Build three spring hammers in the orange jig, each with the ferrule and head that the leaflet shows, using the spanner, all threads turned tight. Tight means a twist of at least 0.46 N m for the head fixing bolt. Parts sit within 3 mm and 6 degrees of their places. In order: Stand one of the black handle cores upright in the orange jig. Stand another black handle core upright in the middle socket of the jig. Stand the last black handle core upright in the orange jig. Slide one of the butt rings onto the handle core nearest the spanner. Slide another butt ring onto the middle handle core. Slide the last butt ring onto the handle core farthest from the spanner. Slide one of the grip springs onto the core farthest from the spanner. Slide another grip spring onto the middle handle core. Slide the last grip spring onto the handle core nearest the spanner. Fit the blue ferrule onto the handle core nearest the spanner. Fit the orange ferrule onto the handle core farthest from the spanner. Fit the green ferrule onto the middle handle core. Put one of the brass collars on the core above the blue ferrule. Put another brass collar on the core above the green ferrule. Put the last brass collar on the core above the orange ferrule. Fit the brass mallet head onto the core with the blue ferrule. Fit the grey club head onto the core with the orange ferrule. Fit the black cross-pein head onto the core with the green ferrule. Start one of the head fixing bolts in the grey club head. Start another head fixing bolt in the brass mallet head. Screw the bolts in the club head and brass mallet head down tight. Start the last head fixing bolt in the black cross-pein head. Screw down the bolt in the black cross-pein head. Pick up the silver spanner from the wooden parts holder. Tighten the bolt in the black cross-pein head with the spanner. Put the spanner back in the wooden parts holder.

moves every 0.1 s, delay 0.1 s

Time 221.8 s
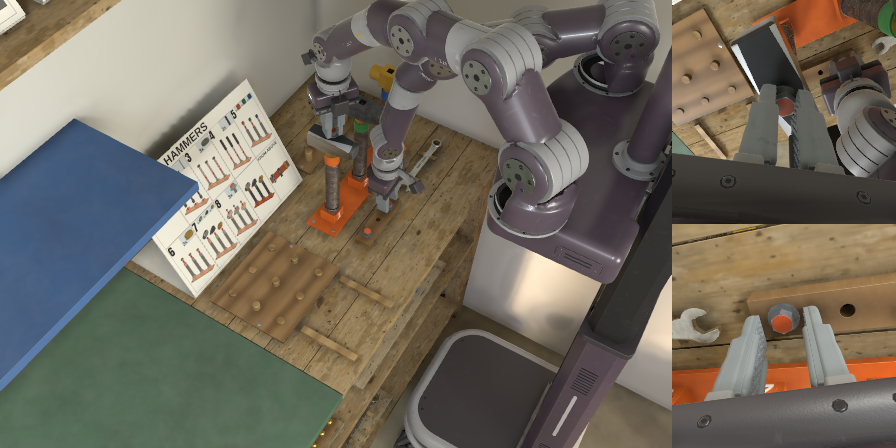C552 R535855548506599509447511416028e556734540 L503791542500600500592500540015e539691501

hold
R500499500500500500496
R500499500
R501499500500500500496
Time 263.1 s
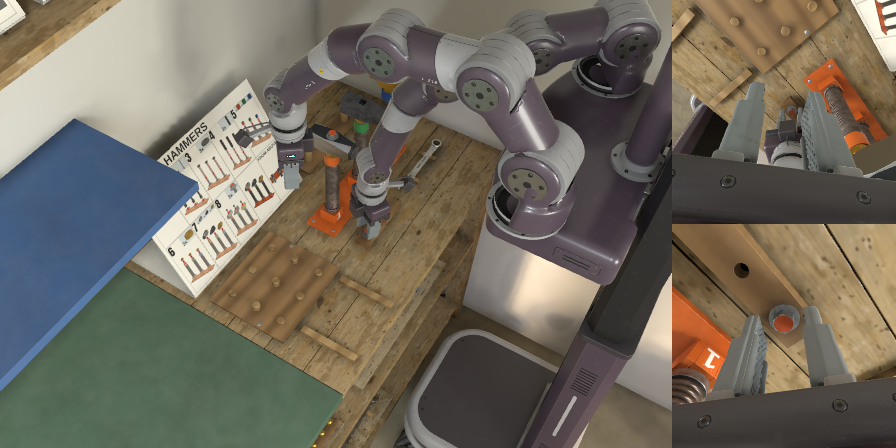C552 R523854526498600505548505413032e556734525 L482790508500600500487500599032e526684482

hold
hold
R501499500
R501499500499500500496
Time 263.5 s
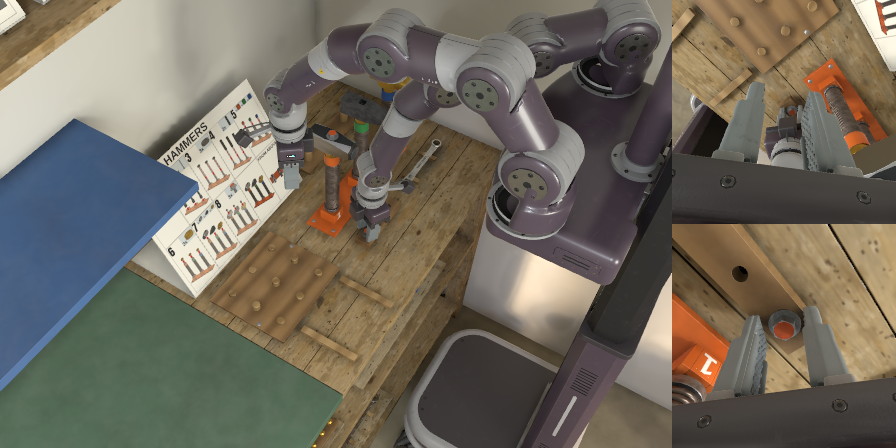C552 R523856526497600505549506413032e557737525 L483790508500600500487500599032e526684482

hold
R501499500500500500496
hold
R501499500500500500496
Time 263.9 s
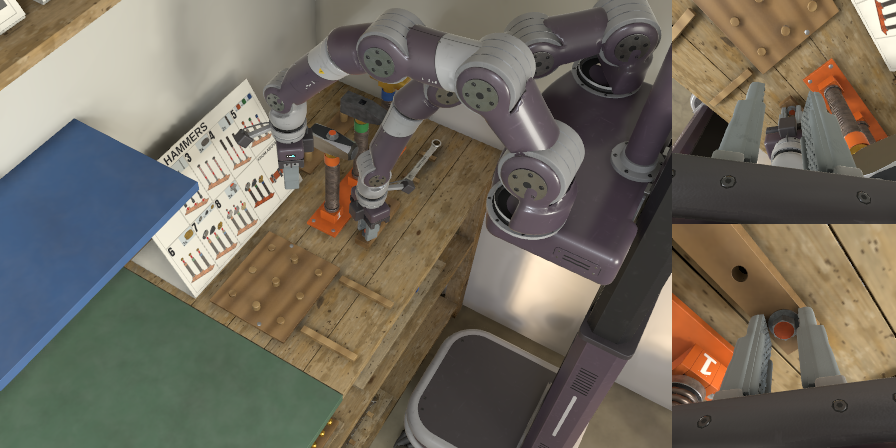C552 R523856526497600505549505413024e557737525 L482790508500600500487500599032e526684482

hold
R501499500500500500496
hold
R501499500500500500496
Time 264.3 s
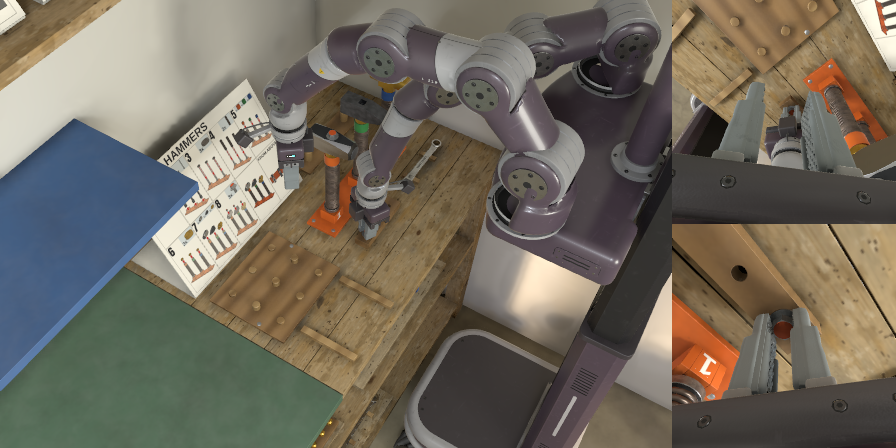C552 R522856526498600505549505413016e557737525 L483790508500600500487500599032e526684482

hold
R501499501500500501496
hold
hold
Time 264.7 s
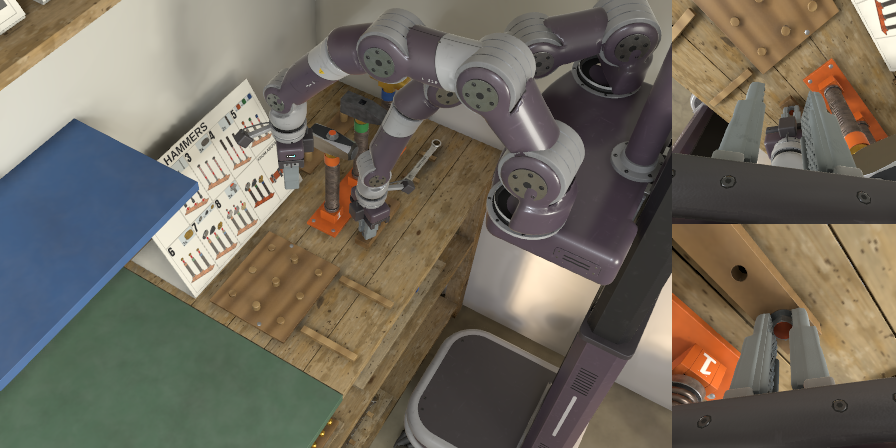C552 R522856526497600505549506413015e557737525 L483790508500600500487500599032e526684482

R501499500
hold
hold
R501492500
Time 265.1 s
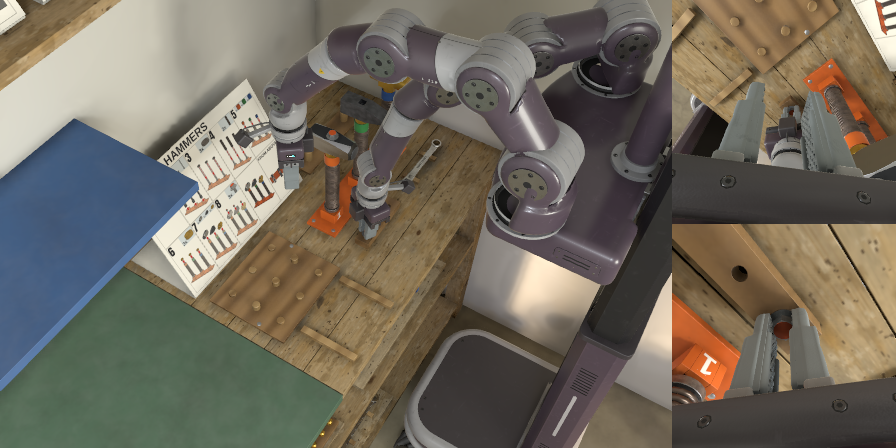C552 R522856526497600505549506413015e557737525 L482790508500600500487500599032e526684482

R502484499
R507473498500495499500
R514463497501488498500
R522454496501479498500
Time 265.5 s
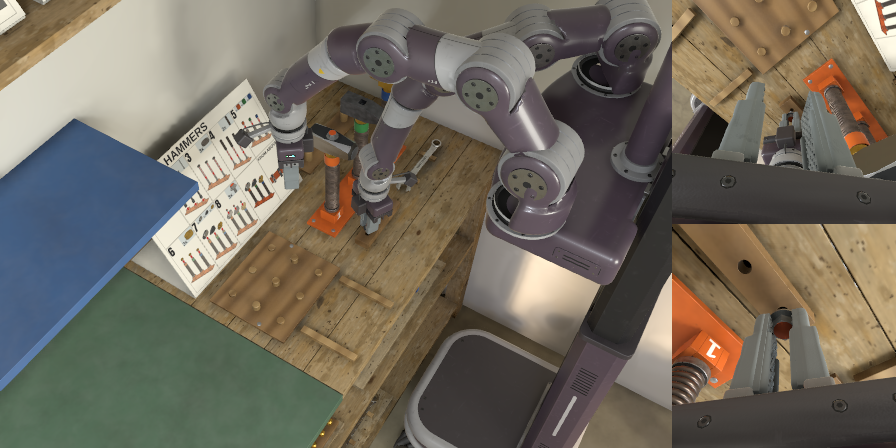C552 R524848525497600505553506416015e555730525 L482790508500600500487500599032e526684482

R527449497501471497500
R524444500501466497500
R517442505501465496500
R510441512500465496500
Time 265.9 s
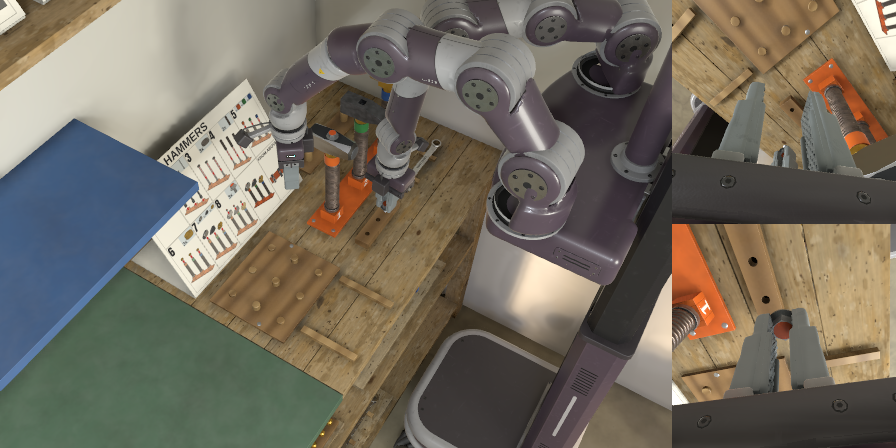C552 R533826525497600505584505445015e554705523 L483790508500600500487500599032e526684482

R504442517500465497500
R499444522500465497500
R494446527500464497500
R490451532499465497500
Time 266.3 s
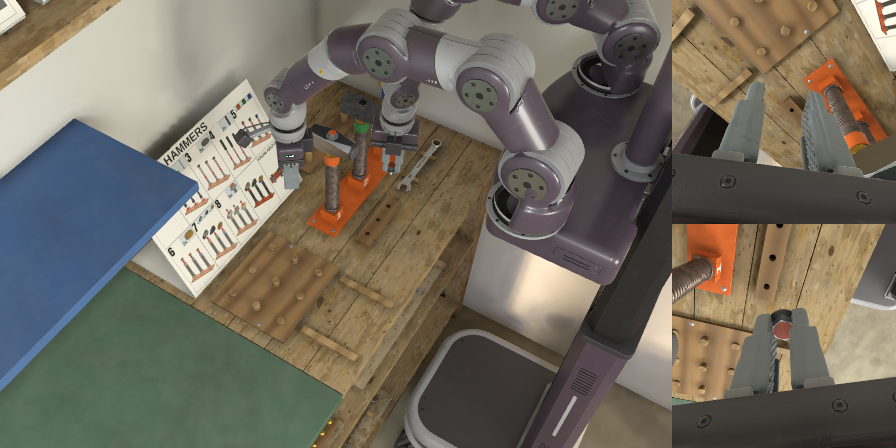C552 R534802532499600504600502494015e558682529 L482790508500600500487500599032e526684482

R487455536499465498500
R483460542499464498500
R481467546499464499500
R478476550498465499500
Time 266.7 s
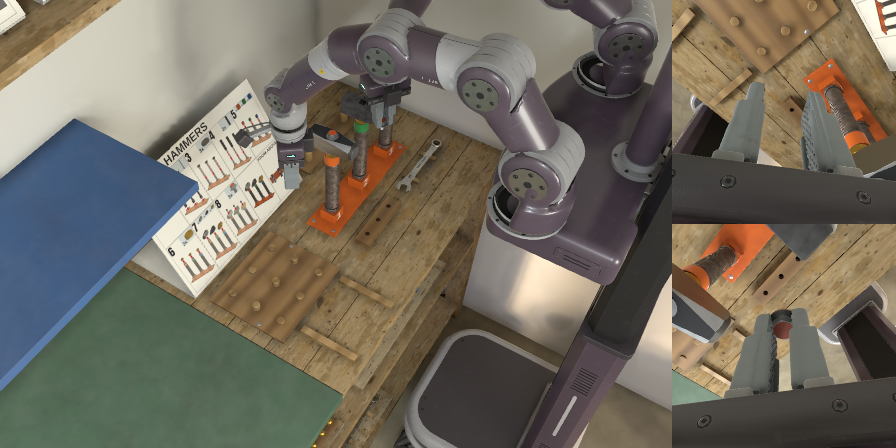C552 R528784548500600502590499544015e565669539 L483790508500600500487500599032e526684482

R477485551498466500500
R482499540499473500500
R489508526500482501500
R495507512
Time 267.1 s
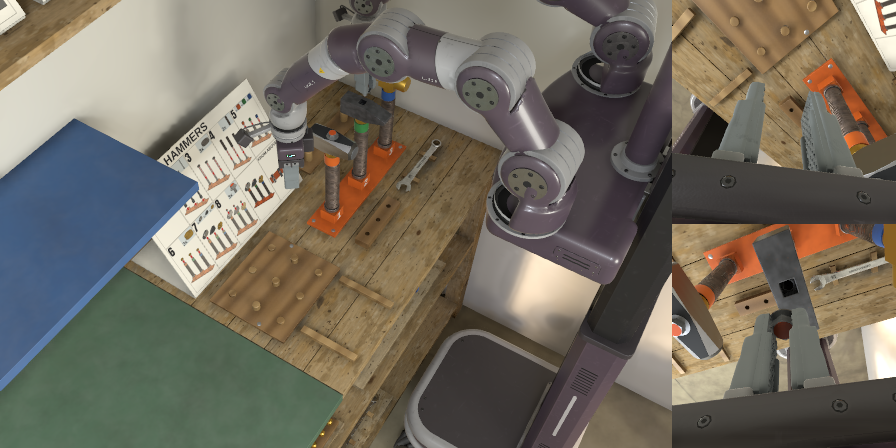C552 R519780567501600500563500578015e566672551 L483790508500600500487500599032e526684482

R499502503
R501499499500499500500
hold
R501499500500500500500
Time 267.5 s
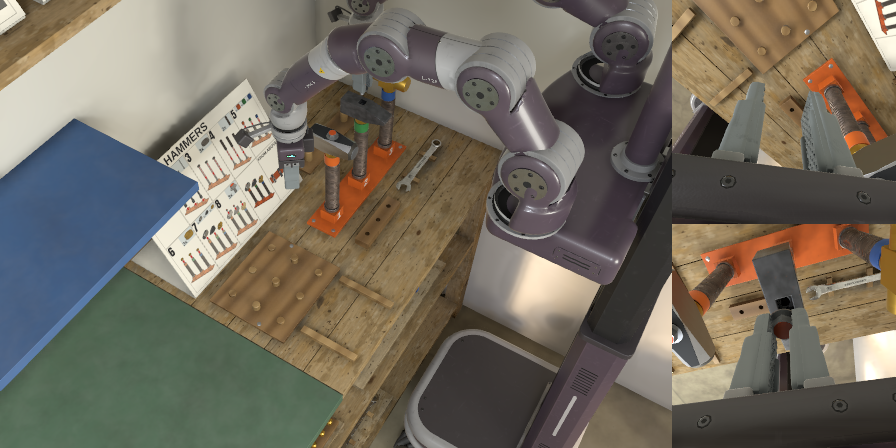C552 R519781569500600500559500581015e565675553 L483790508500600500487500599032e526684482

R501501500
R501507499
R502514498
R502515499
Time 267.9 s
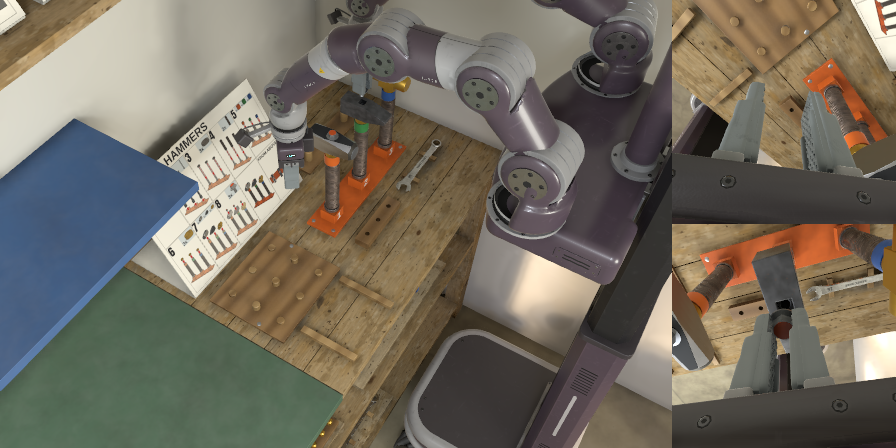C552 R518783569500600500559500581015e565676553 L483790508500600500487500599032e526684482

R502513499
R502511499
R502510499
R501505500
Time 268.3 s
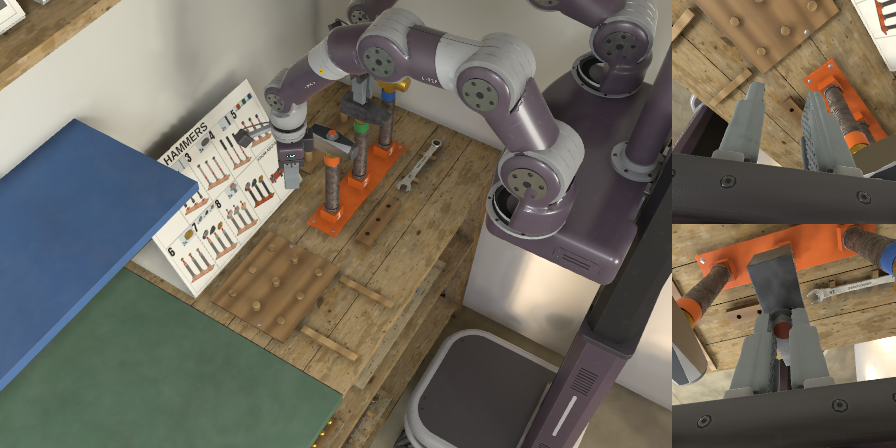C552 R519790569500600500559500581015e563680554 L483790508500600500487500599032e526684482

hold
R501503500
hold
hold
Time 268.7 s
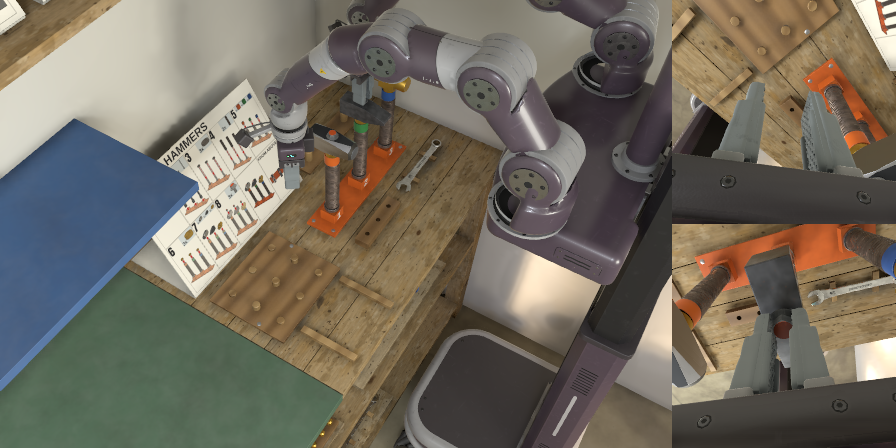C552 R519790569500600500559500581015e562681554 L483790508500600500487500599032e526684482

R501502500500525500500
R501502500500549500500
R501502500501559500500
R501502501501560500500
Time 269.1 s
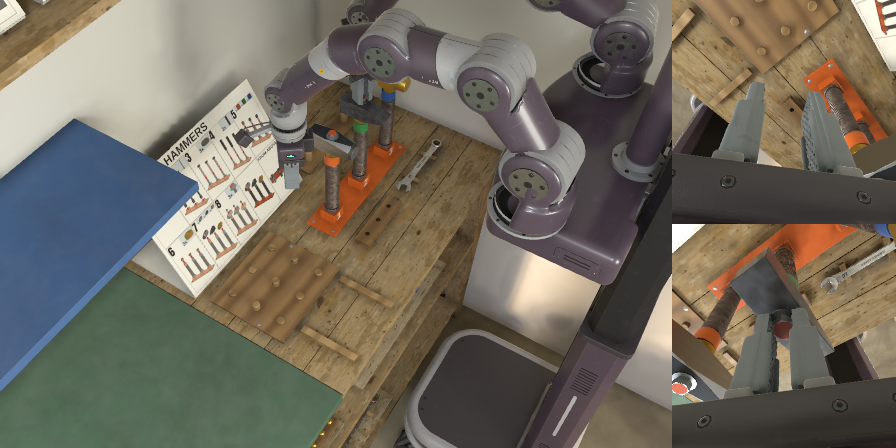C552 R519790569500600500588500547015e563681554 L483790508500600500487500599032e526684482

R502502501500561500500
R502502501500561500500
R502502501500560500500
R502502501500561500500
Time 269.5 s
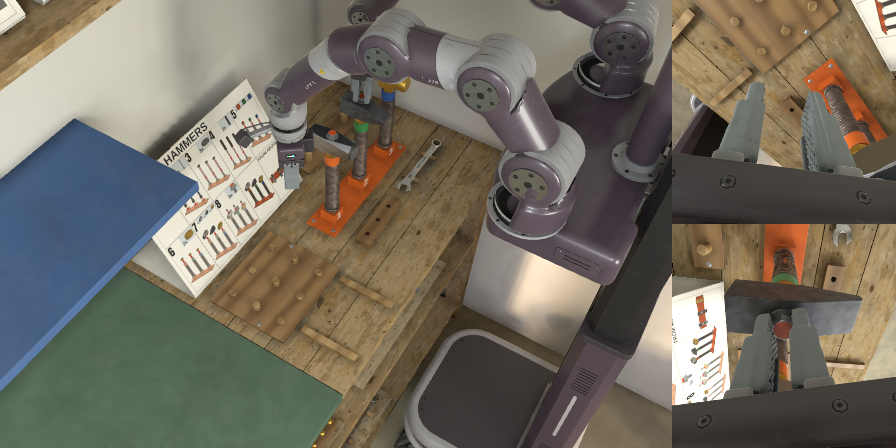C552 R519790569500600500592500461015e563681554 L483790508500600500487500599032e526684482

R502502500500560500500
R502502500500560499500
R503502500500560499500
R503502500500560500500
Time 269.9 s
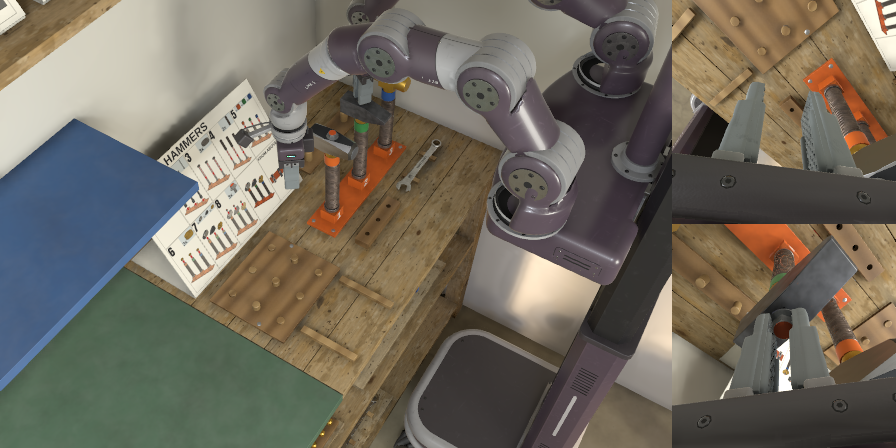C552 R519790569500600500529500404015e563681554 L483790508500600500487500599032e526684482

R503502500500560500500
R503501500500561499500
R503501500500561499500
R503501499500561500500
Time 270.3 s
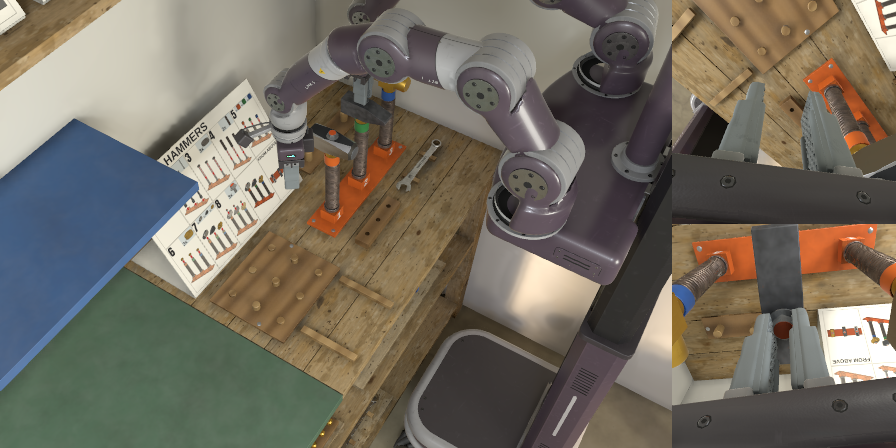C552 R519790569500600500445500416015e563681554 L483790508500600500487500599032e526684482

R503501499500561500500
R503501499500560499500
R502501499500560499500
R502501499500560500500
